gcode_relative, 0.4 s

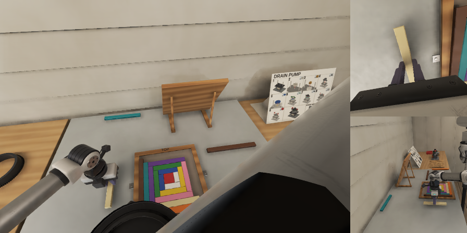R 554 70 41, 0 0 -100, -40 -92 0, 21. Base. Camera 236 -44 658, 57 -38 -73, -56 -83 0

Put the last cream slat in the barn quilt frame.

G91 G1 X-12.5 Y-59.6 Z43.7 A1.5 B-0.5 C0.1 S12.7
